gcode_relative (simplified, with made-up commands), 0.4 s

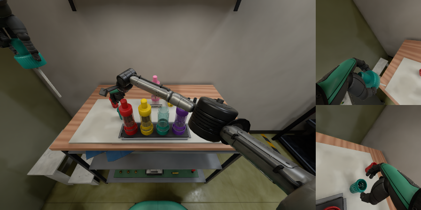R 560 214 131, 2 1 -100, 63 78 1, 52, tips 15 14 125, 24 80 125, 6 80 125, -10 40 66, -22 39 60. L 464 398 419, 0 -1 -100, -41 -91 1, 50, tips 16 -14 124, 23 -78 125, 6 -80 125, -10 -43 56, -22 -42 51. Base. Head 0 38. Camera 118 1 521, 75 0 -67, 0 -100 0

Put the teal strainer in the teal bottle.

T1 G91 G1 X0.2 Y0.2 Z-9.2 A0.0 B0.0 C0.0 S51.3
T2 G91 G1 X0.0 Y0.0 Z0.0 A0.0 B0.0 C0.0 S35.2
T2 M100 (thumb) -0.6 0.9 1.0
